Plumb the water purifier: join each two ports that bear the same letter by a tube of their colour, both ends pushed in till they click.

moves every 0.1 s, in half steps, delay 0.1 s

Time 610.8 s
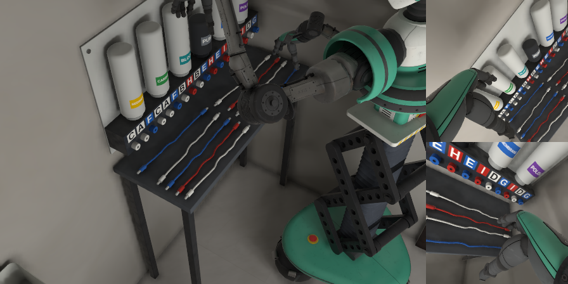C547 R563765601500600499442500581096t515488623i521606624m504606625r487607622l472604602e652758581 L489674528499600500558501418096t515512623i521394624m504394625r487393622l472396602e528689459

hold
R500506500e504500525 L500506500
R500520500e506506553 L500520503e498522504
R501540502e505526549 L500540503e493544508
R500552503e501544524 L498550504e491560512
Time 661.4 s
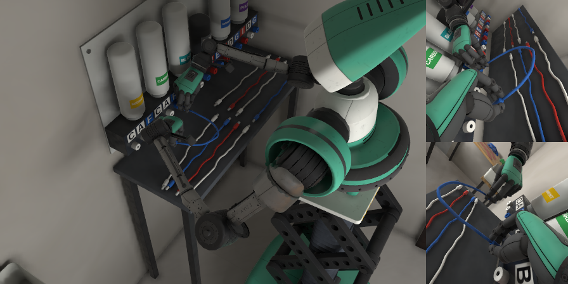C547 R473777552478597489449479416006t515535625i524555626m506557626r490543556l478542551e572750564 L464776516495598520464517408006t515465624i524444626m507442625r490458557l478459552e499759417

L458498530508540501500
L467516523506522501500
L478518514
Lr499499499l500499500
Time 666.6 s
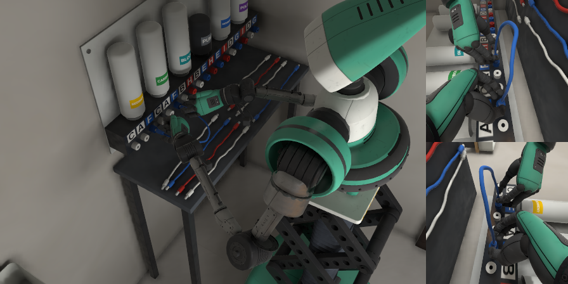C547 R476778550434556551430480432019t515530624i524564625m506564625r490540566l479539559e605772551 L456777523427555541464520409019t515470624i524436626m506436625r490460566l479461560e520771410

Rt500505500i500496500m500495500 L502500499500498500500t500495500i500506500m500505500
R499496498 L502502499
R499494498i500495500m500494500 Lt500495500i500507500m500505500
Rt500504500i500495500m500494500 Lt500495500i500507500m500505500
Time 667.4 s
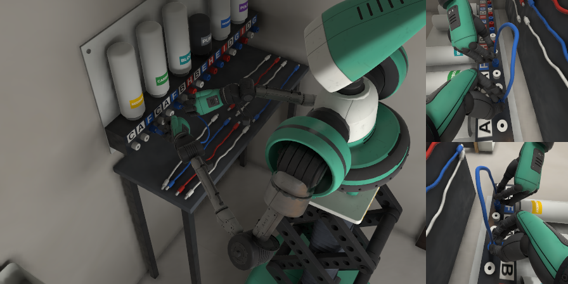C547 R475777550434556551430480431004t515536625i524555625m507556627r490540566l479539559e604772551 L456777523427555540465520408003t515464625i524447626m506444626r490460566l479461560e521772410

Rt500507499i500494499 Lt500490497i498507498m500506498
Rt499503499i499493499 Lt500489496m500507498r500500498l500500498
R497500505t501524491i497489496m499491496r500500499l500500499 L496500501t500490497
R495502509t504543477i493481490m498482490r500500497l500500498 L490500503i498507497r500500497l500500498
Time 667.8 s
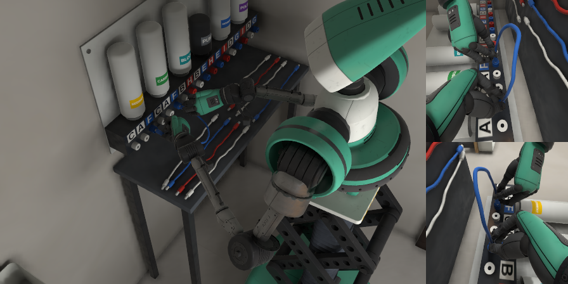C547 R476777550434556551430480431002t516536626i525552626m507555625r490540566l479539559e604772551 L456777522427555540465520408002t515464625i525448626m507445626r490460566l479461559e521772410

R487504515501500502500t508556461i491475484m498476484l501500497 L481500505r500499498
R477504523i491474485m498484489r500500497 L470500511i498507498
R470504526t506549466i490474486m499493496r500500497l501501497 L463504514
R466502532t505543472i491474487m500503504 L457506516
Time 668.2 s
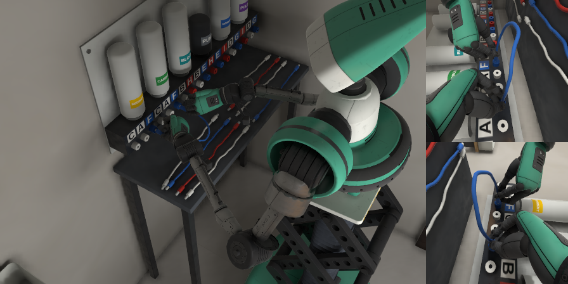C547 R475778551434556551430479431000t517543624i526554626m504533612r490540563l479539557e603772552 L455777523427556540465520409001t516463625i525447626m507447624r490459563l479461557e519771411

R464504536t503538478i491475489m501505506r500500497l500500498 L453506514
R465506540501502502500t502534482i492477490m501506505r500501498l500501498 L450506511m500501500
R461506538t501529486i492479491m501505504 L453508514
R460506524t500524490i493482493m500506504r500502499 L458508520
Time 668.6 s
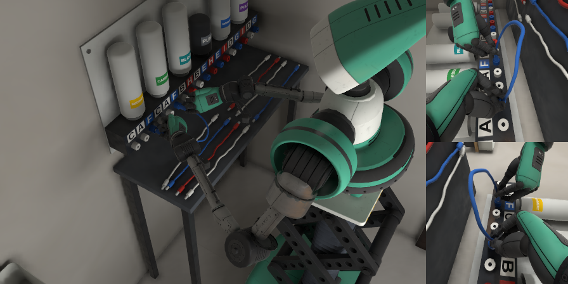C547 R475777553434556550430479431000t518545624i527555627m505536616r490540560l479540554e602770554 L454776523428557541465520409000t517463625i526447627m506450623r490459563l479461557e516770412

R462506517t499519492i494484494m501506504r500501500l500500501 L465508520
R473506511t498514495i494487495m501507504r500500501 L473508511
R481506508t498509497i494490497m501508505r500500502l500499502 L478506507
Rt498508498r500500503l501499502 L477506506
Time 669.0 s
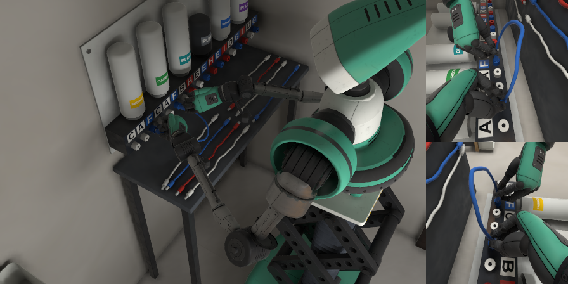C547 R474777553434556550430480431000t517544625i527554627m505541620r490541559l478540554e602771554 L454776524428556540465520409000t517464625i526447626m506450623r490459563l479461557e517770412

hold
hold
hold
Rr500499501l500500501 L479502506
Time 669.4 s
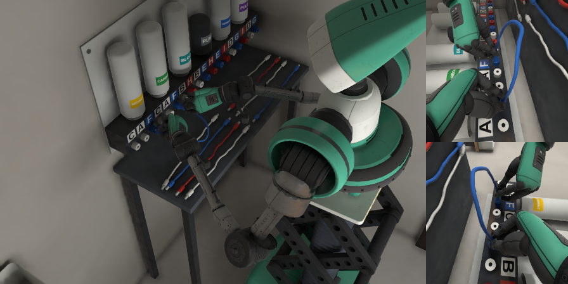C547 R475777552434556551430480432000t517544625i526554627m505542621r490541562l479539556e602771553 L454776523428556540465520409000t517463625i525447627m506450623r490459563l479461557e517770411

L482498504
L477500506
Rt499510497i497489496m501505503 L469500509
L465500507
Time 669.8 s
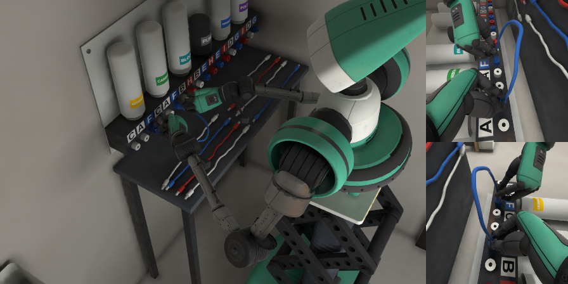C547 R475777552434556551430480432000t516544625i526554627m505542621r490540563l479539557e603771553 L454776523428556540465520409000t517463625i525447627m506450623r490459563l479461557e517770411

L464502506
L466502512
L470502516
L477502510
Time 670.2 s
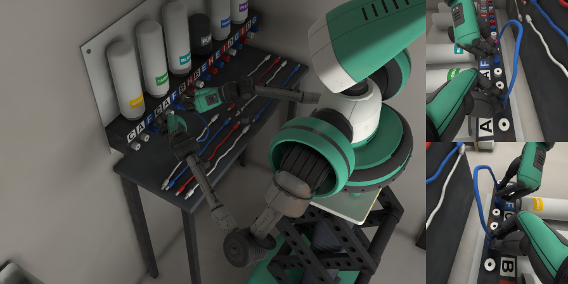C547 R474777552434556551430480432000t517544625i528553626m506542621r490540563l479539557e602771553 L454776523428557540465520409000t517463625i526447627m506450623r490459563l479461557e516770411

L485504504e510506503
L490504500
Lt500490497
hold
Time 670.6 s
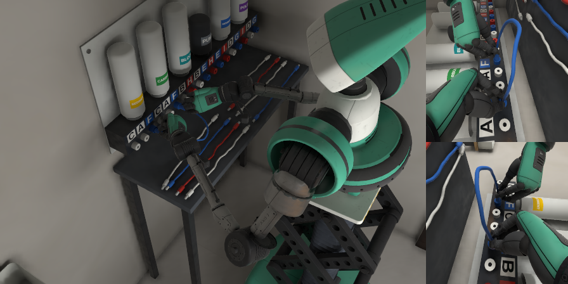C547 R474777553434556551430479432000t517543626i528553626m506542621r490540563l479539557e602771553 L453776524427556540465520408000t516462625i525446627m506450623r490459563l479461557e517771412

hold
R485498510t498508497i496492497m501506503l500500501 L494494499t500492497i498507497m500499500r500500501
R489490506t498499499i496500499m501513504r500500502l500500502 L501484492497502500500t500498498i499500499m500494501r500500502l500500501
R499480498497504500500t498488499i497510500m501520504e498508484 L508472481493512498500t500506500i499493500m500489502l500500502
R512468496493510501500t498485499i497511499m501521504r500500502l500500502e501514472 L516464465488524497500t500511501i500489500m500488502r500500502
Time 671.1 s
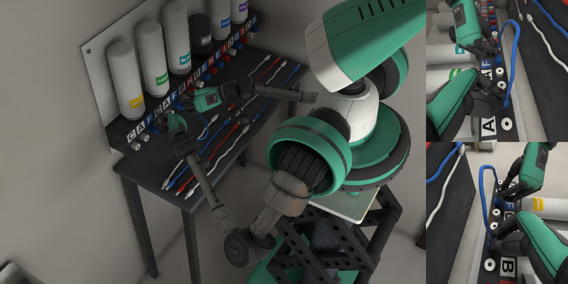C547 R474777553435557551430480432000t516543625i526553626m506547622r490540564l479539558e603771553 L454774523428556540464519409000t516459623i525446626m506447624r490459564l478461558e518771411

R530460499484522500500t499485499i498514499m500514502r500500502e506520459 L520470441479536496500i499491499m500492501
R553474509477532493500t500492500i498507499e519522452 L518480420472546494500i499496499
R568486525473536491500t500497500i499503500e527520451 L514488405469552493500r500501501e453422427
R576496539471538489500 L507494398468552492500e467432445
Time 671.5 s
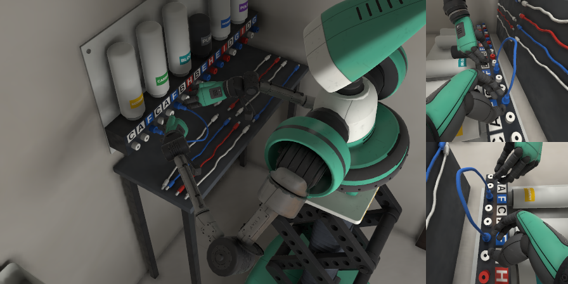C547 R482771554445564553419474447024t515527624i524567625m506566625r490540566l478539559e604775546 L458769511441565548442507419017t515469625i524437625m506437625r490459565l478461559e507760399

R575512550470538491500i500499500 L503508404467554493500
R568526554470540491500 L499518412467554493500
R553538548470540488500e518508468 L501534430468554492500
R539542533470540488500e506504482 L506546449467552490500
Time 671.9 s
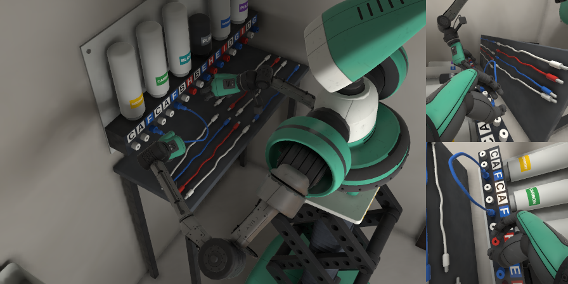C547 R497775563463578550407472476024t515527624i523566625m506566625r490540566l478539559e611777538 L459772492462578550417495445018t515470625i524437625m506437625r490460566l478461559e502748390

R525544519471538489500e497502490 L509556470467554490500
R513546507470538491500e490502497 L510560484467554493500
R504546502470538491500e481498508 L505560496467554493500
R497544502470538491500e476496518 L497562502467552493500
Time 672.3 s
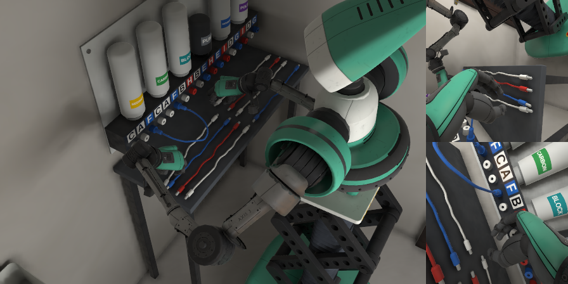C547 R502784566481590540403477507024t515527624i523566625m506566625r490540566l478539560e611778536 L462783486483590541402491480018t515470625i524437625m506437625r490460566l478461559e496747398

R495546504471538489500e473496514 L491562507467552493500
R495548507471538489500e470496511 L487558513468552495500e465480604
R492548506470538491500e470492516 L473546524468550495500e460458620
R490544510473536491500e470490526 L456532532471546495500e466444638
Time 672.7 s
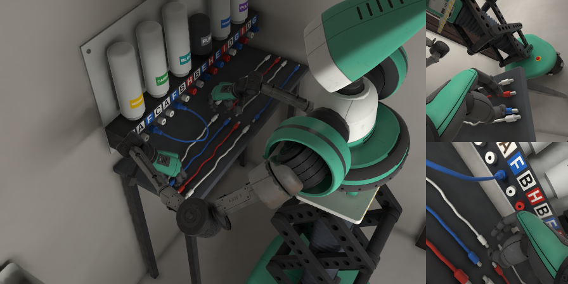C547 R502794566496597523407488536024t515527624i523566625m506566625r490540566l478539560e606777538 L460796487500597523402496518018t515470625i524437625m506437625r490460566l478461559e489746418

R485534514479528493500e470488526 L450518534478534497500e482444636
R483522514486518495500e475490520 L455510530487520500500e497454616
R488508507 L474504518
R496502501497502500500 L491502507498502501500
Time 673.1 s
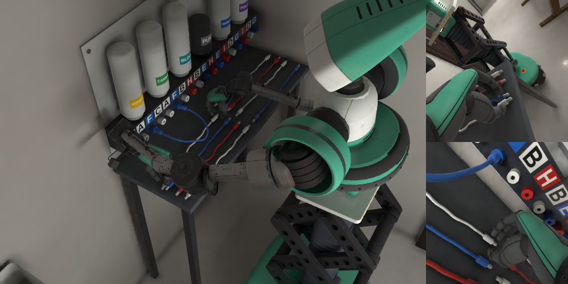C547 R499800568504599510415498552024t515527624i523566625m506566625r490540566l478539560e600775543 L453799492506599509407502538018t515470625i524437625m506437625r490460566l478461559e484736444

R499498498502498499500 L496502498499500498500
R500498500 L497500500
hold
hold
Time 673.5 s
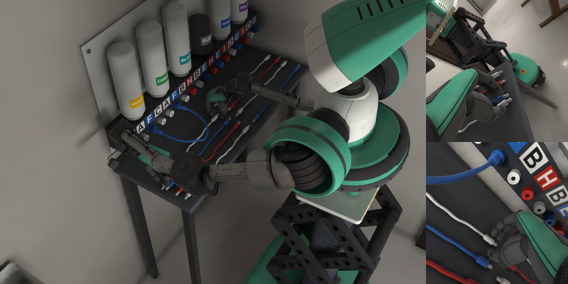C547 R499800568504599511414498552024t515527624i523566625m506566625r490540566l478539560e600775543 L452799492506599509408502538018t515470625i524437625m506437625r490460566l478461559e484735444

hold
L507492492500492500500
L515484483500482500500e490504445
L520478477500464500500e489502417
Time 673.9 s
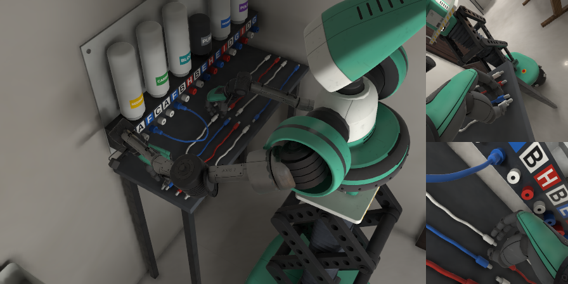C547 R499800568504599511414498552024t515527624i523566625m506566625r490540566l478539560e600775543 L453798491506599509406502535018t515470625i524437625m506437625r490460566l478461559e484736443

L523478477500446500500
L518482484500428500500
L511488491500416500500
L506490498500410500500
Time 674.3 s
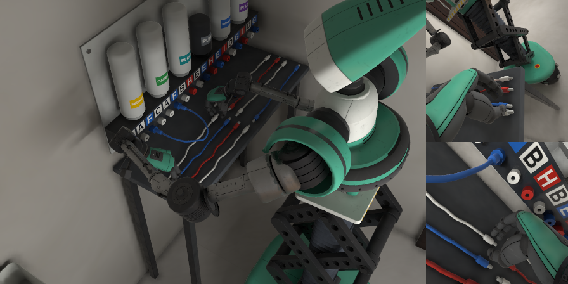C547 R499800568504599511414498552024t515527624i523566625m506566625r490540566l478539560e600775543 L457795488501599510400501496018t515470625i524437625m506437625r490460566l478461559e483737425

L507492499502408499500
L507492499502410499500
L506494498502410499500
L504496502500412500500
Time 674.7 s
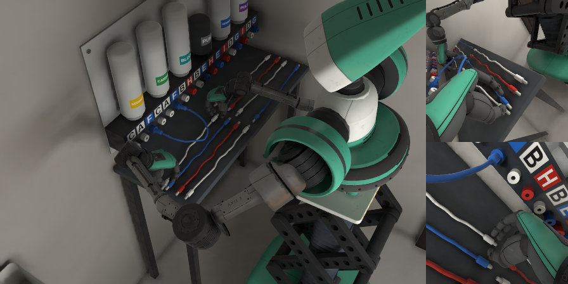C547 R499800568504599511414498552024t515527624i523566625m506566625r490540566l478539560e600775543 L458793487495599509421501438018t515470625i524437625m506437625r490460566l478461559e487739407

L504498505500412500500
L503502510500412500500
L501506514501410502500
L502510516501410502500
